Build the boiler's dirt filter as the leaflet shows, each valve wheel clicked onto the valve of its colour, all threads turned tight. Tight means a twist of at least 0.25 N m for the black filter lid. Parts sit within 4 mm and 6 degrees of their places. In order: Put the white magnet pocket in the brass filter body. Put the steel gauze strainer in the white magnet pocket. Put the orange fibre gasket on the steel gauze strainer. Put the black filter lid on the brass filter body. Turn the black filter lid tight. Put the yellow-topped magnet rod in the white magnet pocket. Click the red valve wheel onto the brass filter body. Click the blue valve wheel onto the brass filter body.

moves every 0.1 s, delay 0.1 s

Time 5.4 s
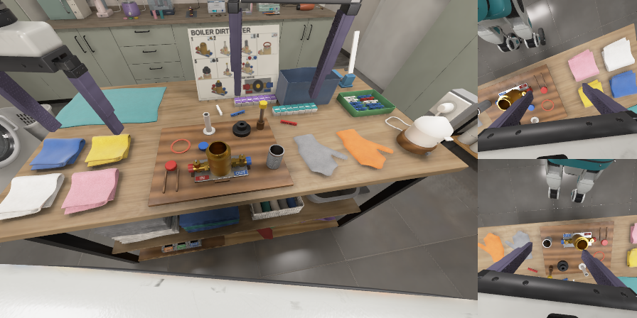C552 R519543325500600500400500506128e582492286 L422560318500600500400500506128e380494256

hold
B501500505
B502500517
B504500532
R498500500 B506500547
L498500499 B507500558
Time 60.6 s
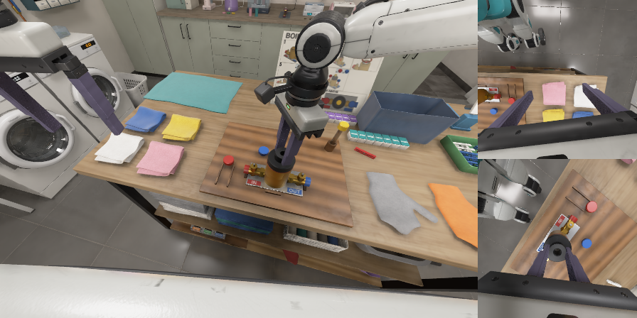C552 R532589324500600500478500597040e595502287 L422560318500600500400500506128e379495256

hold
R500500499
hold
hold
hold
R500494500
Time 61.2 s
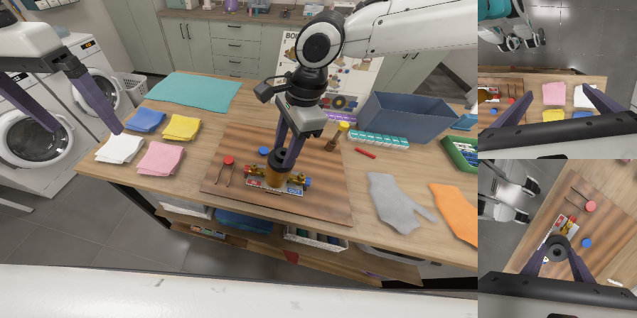C552 R532588324500600500480500598056e595502287 L422560318500600500400500506128e379494256

R501487500
R503482502
R508481505
R520484512
R532489519e514500491
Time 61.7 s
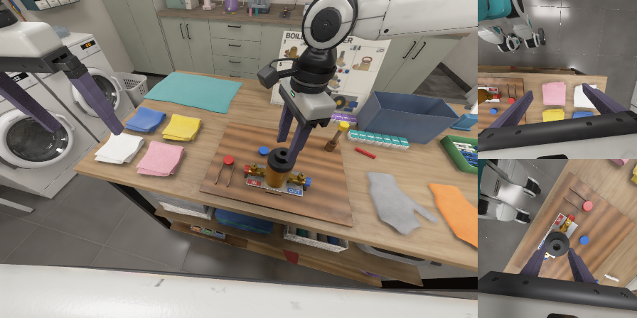C552 R534581325500600500480500598056e596500285 L422560318500600500400500506128e380494256

R538493523
R540495525
R542498525
R542499525
R542500525e508506497
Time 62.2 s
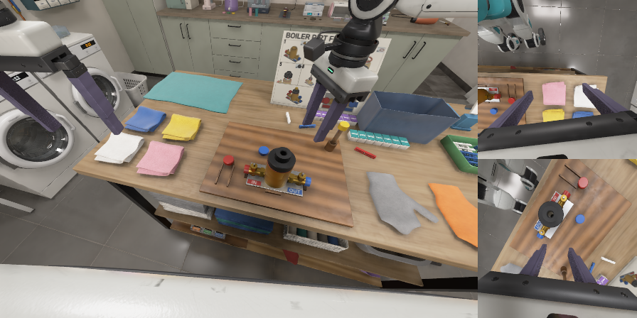C552 R554577337500600500480500598056e605503281 L422560318501600500400500506128e380494256

R542502525e505506499
R541504525e503509502
R541507525e502511503
R538511523e500512505
R533513520e498512506
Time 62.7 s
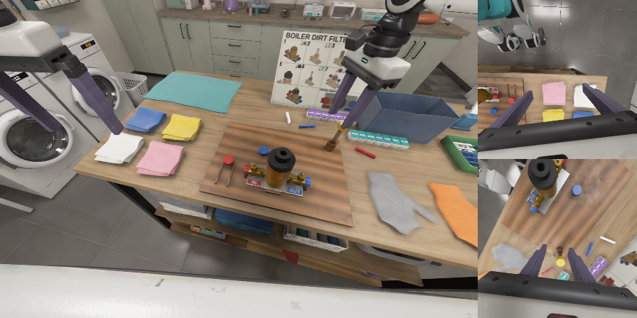C552 R578579351499600499480501598056e607508282 L422560318500600500400500506128e380494256

R522514513
R510512507
R503507503
hold
hold
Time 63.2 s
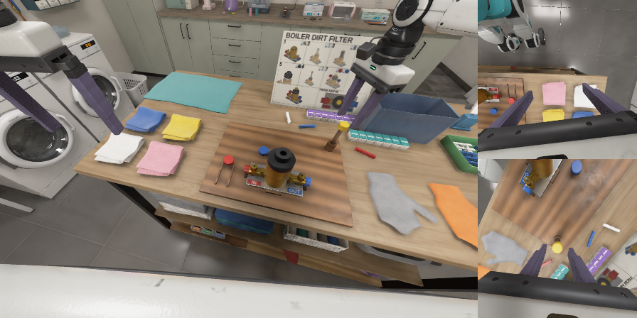C552 R588585357500600499480501598056e606513285 L422560318500600500400500506128e379494256

hold
R500506500
R500513500
R500515499
R500513499
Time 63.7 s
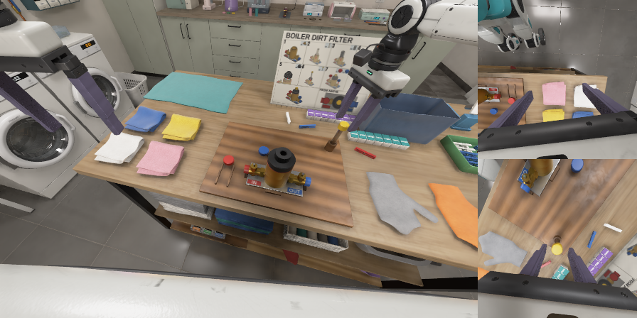C552 R588589357500600500480500598056e607514285 L422560318500600500400500506128e380494256

R500507500
hold
hold
R500500500500500500467
hold
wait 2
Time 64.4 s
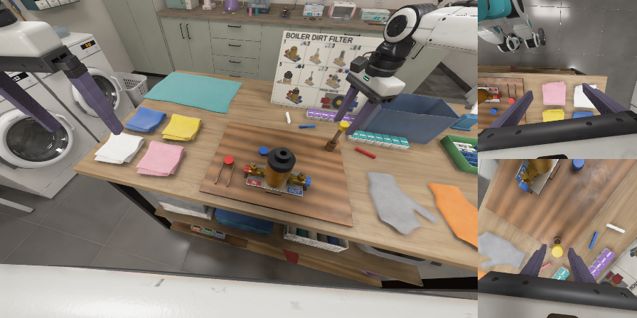C552 R588591357500600500480500598048e607516285 L422560318500600500400500506128e380494256

hold
hold
R500500500500500500493
R500500500500500500504
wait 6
R500493500
R500486500
R499477500
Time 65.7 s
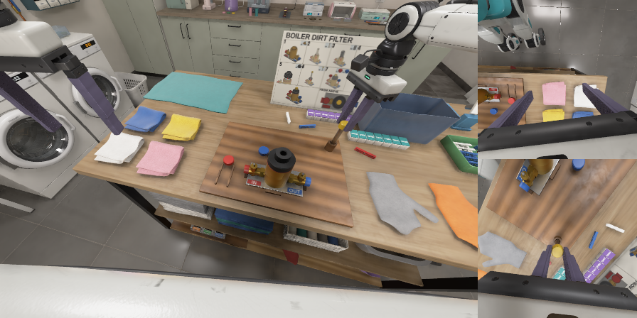C552 R588590357500600500480500598029e607515285 L422560318500600500400500506128e379494256

R498471499e497486497
R492472496e497484496
R485475491
R475476485
R467475480
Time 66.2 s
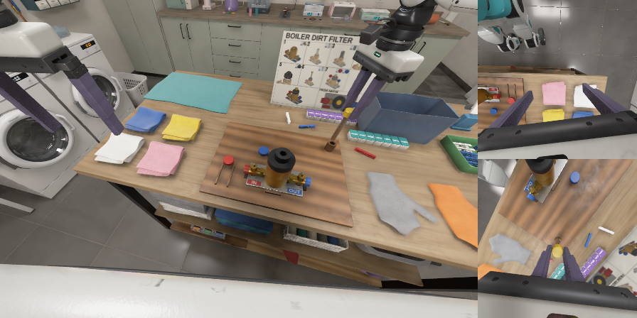C552 R583576354500600500480500598029e606509283 L422560318500600500400500506128e379494256

R464475478
R463476478e495482493
R463478477
R462479477
R461480477
